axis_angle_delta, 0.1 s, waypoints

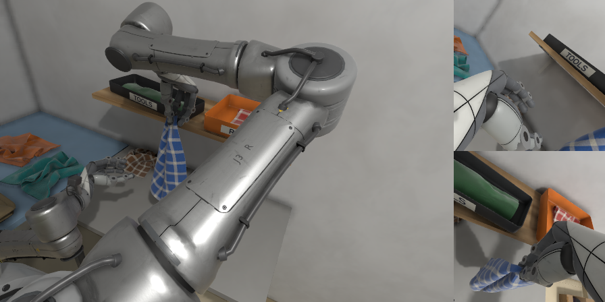R 575 -29 421, -21 -1 -98, 93 -31 -20, 0, tips 17 44 135, 27 54 136, 6 52 136, -11 51 131. L 511 92 240, 87 -45 -21, -46 -89 0, 43, tips 14 -21 134, 25 -81 135, 7 -81 135, -12 -81 131. Base. Camera 62 -352 752, 78 25 -57, 38 -91 13

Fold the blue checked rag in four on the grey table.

right position: 0.3 -0.1 0.0; rotation: 0.16 0.01 0.99 12.0; thumb: 0.3 2.5 -1.1; index: -0.4 -1.2 -0.5; middle: 0.0 -0.8 -0.4; ring: 0.0 0.1 0.0
left position: 0.0 0.0 0.1; rotation: 0.63 0.55 0.55 0.4; gripper: 4.2; thumb: 0.0 0.0 0.0; index: 0.0 0.0 0.0; middle: 0.0 0.1 0.0; ring: 0.0 0.0 0.0
base: 0.0 0.0 0.0
